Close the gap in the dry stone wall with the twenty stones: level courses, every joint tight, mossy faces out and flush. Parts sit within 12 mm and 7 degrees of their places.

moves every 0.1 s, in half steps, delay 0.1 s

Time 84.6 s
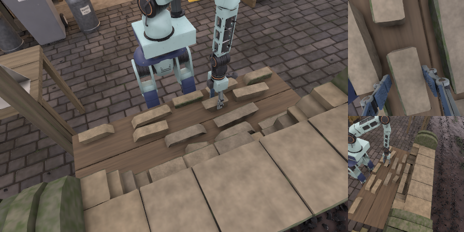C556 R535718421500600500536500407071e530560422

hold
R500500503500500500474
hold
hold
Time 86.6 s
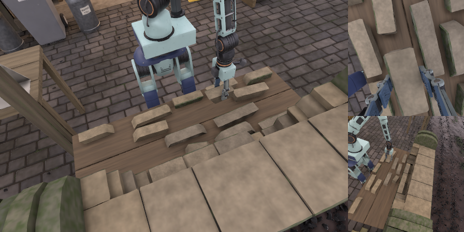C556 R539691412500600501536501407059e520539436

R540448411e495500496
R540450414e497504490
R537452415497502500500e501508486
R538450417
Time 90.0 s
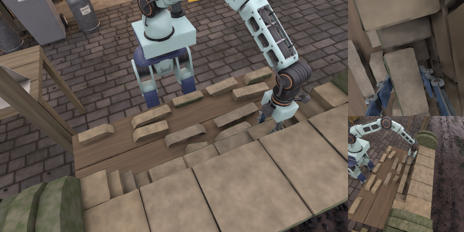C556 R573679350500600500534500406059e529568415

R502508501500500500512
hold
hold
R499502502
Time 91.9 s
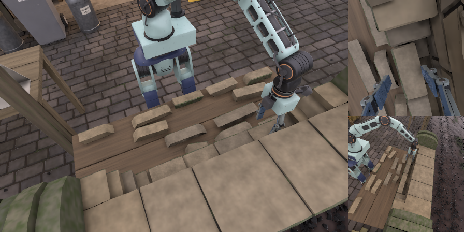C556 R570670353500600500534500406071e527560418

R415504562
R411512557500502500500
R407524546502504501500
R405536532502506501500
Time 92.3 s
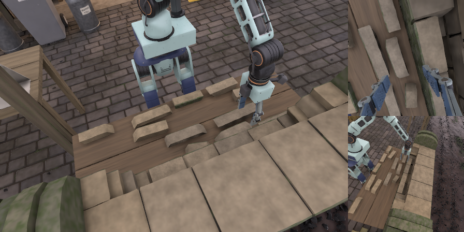C556 R553669365501600499533499406077e519545426

R409552512502508501500
R414562496502510501500
R424570480502512501500
R427576470502514501500
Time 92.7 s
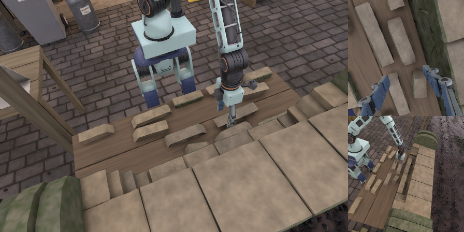C556 R533679368501600500528500404077e513543422

R432576464500514500500
R436576462500512500500
R436574465499512502500
R439572464499512502500
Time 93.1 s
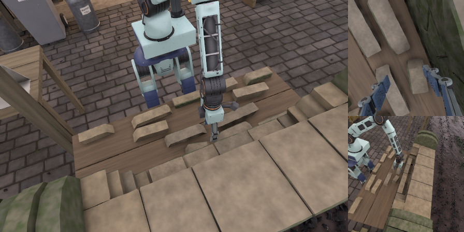C556 R518696361500600501518501402077e509553409

R453556473498510499500
R467538481498506499500
R482518491
R494506498
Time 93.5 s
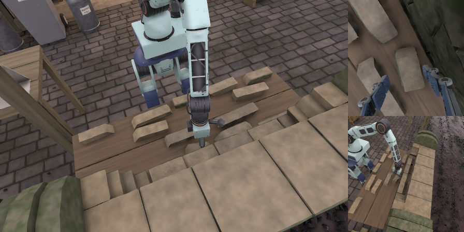C556 R507709355500600501511501401077e504563399

R500500500500502500500
hold
hold
hold
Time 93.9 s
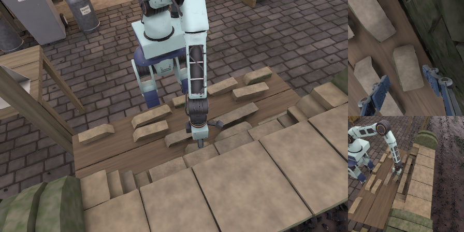C556 R507709355500600501510500401077e504564399

hold
R501498498
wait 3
R497516500
R496532499
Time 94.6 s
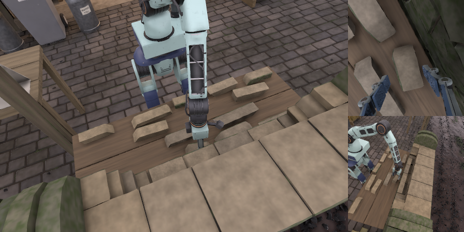C556 R507709354500600500510500401077e504564399

R497540500
R500538500
R500534500
R500526500
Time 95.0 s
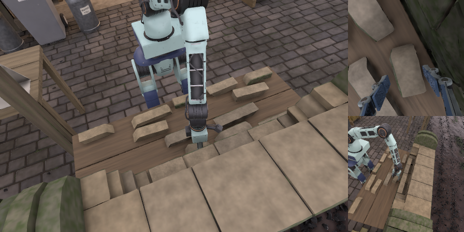C556 R506717354500600501510501401077e504570396

R502514501
R502504501
hold
R500500500500502500467
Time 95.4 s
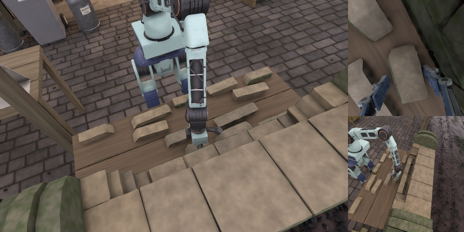C556 R506720354500600500510500401077e504572394

hold
hold
hold
hold
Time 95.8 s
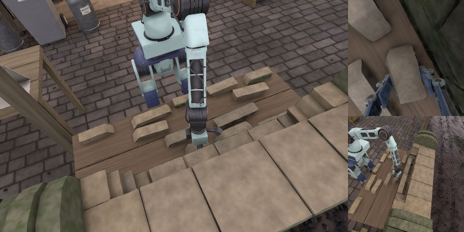C556 R506720354500600500510500400059e504572394

hold
R499502504
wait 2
R499480504
R499454504
R500426497
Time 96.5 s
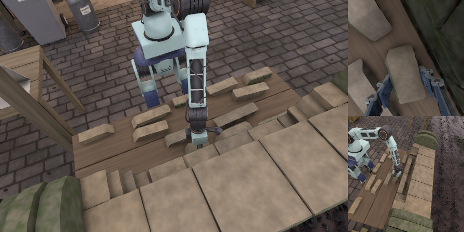C556 R506720355500600501510501400059e504572395

R503408500500498500500
R510404503
R522408507499496502500
R541418512499492502500e512448546
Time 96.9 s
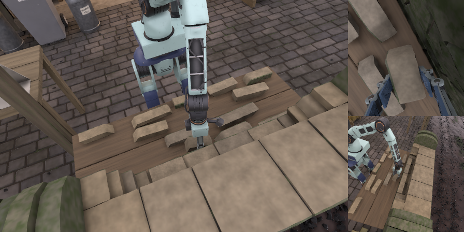C556 R507702355500600500510500401059e504558402

R560420517500488500500e515454548
R571424520500488500500
R576426520500488500500
R576428514500488500500
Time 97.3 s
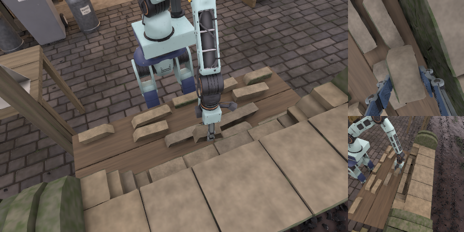C556 R519686358500600500518500402059e508548413

R576428507501488498500
R576430504501490498500
R575430499498492499500
R577432493498492499500
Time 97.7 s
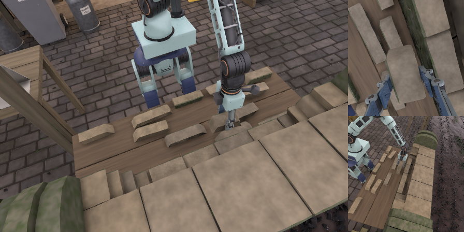C556 R535671360500600501526501403059e512543422

R577434487500492500500
R579442481500492500500
R577450474498494499500
R575460470500496497500
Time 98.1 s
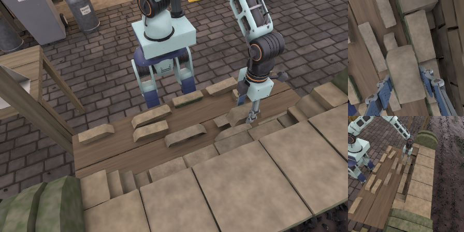C556 R552658358499600501532501405059e517544425

R570470466500496497500
R557484466
R541492474
R521494486
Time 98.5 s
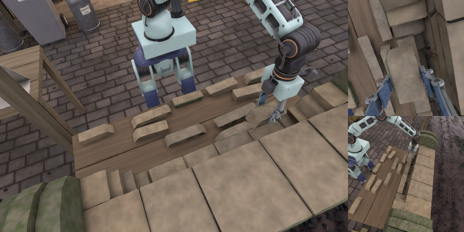C556 R567652351499600501534501406059e523553420

hold
hold
hold
R500494500
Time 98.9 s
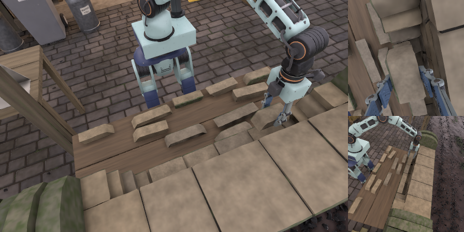C556 R570652349500600500534500406059e524556419

R504502501
R512512504
R521524509
R528534512
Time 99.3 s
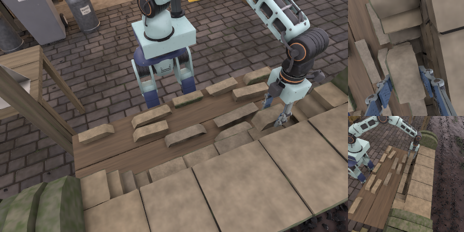C556 R571654349500600500534500406059e525557418

R530538514
R530536511
R524528509
R519522508
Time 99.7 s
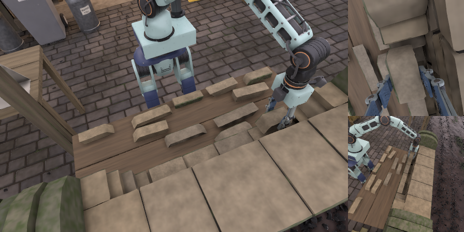C556 R578663352500600500534500406059e529563418

R517518508
R515514507
R509508505
R506502502
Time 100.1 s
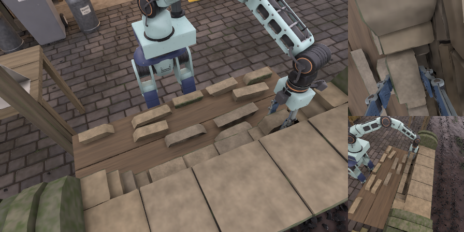C556 R582668353500600500534500406059e531567418

R502504501500500500512
hold
hold
hold
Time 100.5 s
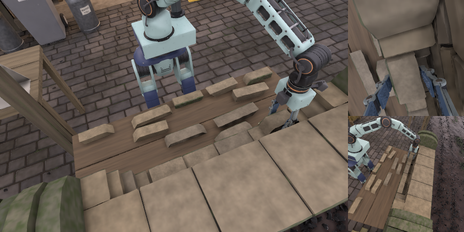C556 R583669354500600500534500406069e532567418

hold
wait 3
R499500502
hold
R500500500
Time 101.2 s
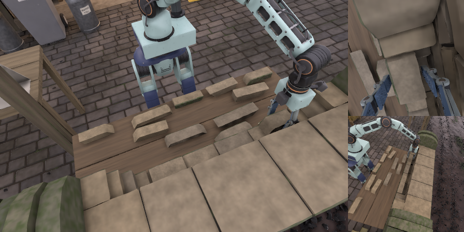C556 R582669354500600500534500406071e532567418

hold
hold
R500476500
R498450503
R493434515
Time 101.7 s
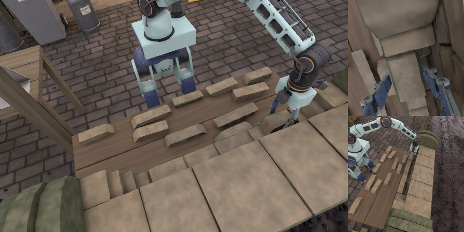C556 R582666354500600500534500406071e531567418

R488436534
R482460565
R473492591500500500506
R475516603
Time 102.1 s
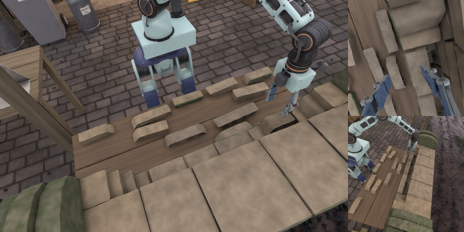C556 R579656364501600500534500406071e528554425

R482530600500502503500
R490546597502504501500
R499558594502504501500
R506566586502504501500
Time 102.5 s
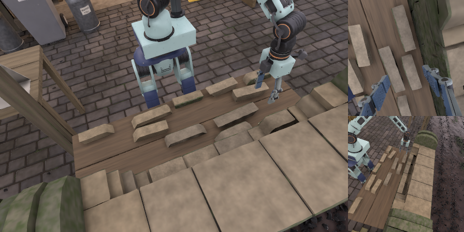C556 R575664385501600500532499405077e526543438

R511570583502504501500
R512572581502506501500
R512574584
R513570580500504500500
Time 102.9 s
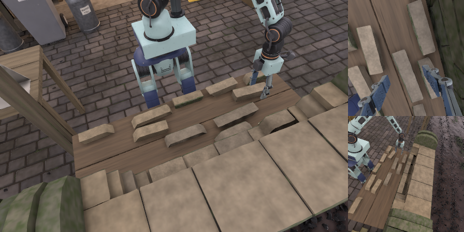C556 R577679404500600500529500404077e532545444

R512570578501506498500
R511570580501506498500
R512572581500504500500
R511570580500504500500
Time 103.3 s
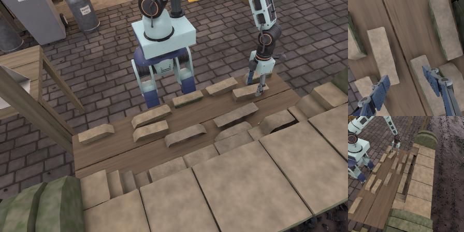C556 R579695421500600500525500403077e539551450

R511566576500504500500
R510552559501504498500
R508538545
R504518521
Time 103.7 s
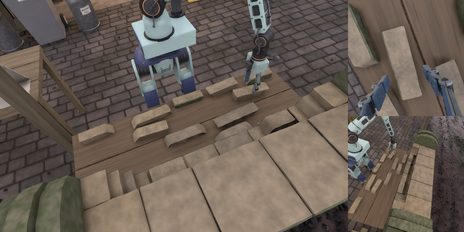C556 R582708435500600500523500403077e546560457

R501506508500500500500
hold
hold
hold
hold
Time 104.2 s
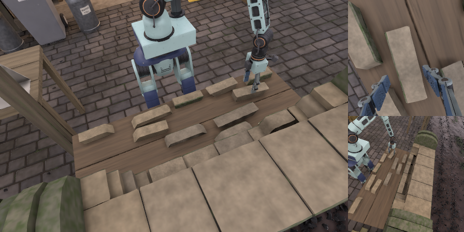C556 R582709437500600500522500403077e547561459

hold
R501498498
hold
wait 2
R500516500
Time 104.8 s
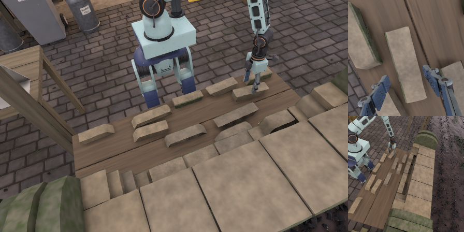C556 R582709437500600500522500403077e547561459

R500532500
R500540500
R499540502
R499534502
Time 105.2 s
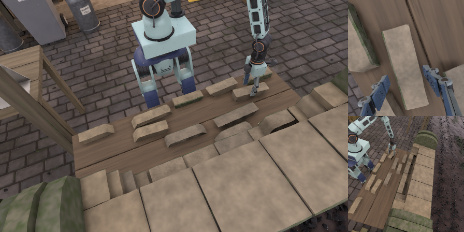C556 R582715437500600500522500403077e549565458

R500528500
R500516500
hold
hold
